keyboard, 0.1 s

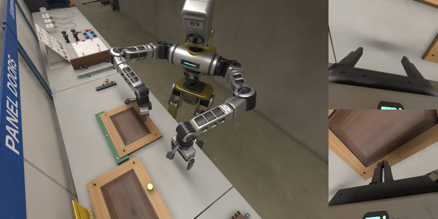R -108 743 621, 0 100 1, -22 -1 98, 6. L 88 712 354, 0 100 0, -54 0 84, 110. Base. Camera 825, 1 73 68, 100 -1 0

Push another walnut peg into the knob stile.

R> d15 f1 s18 x6
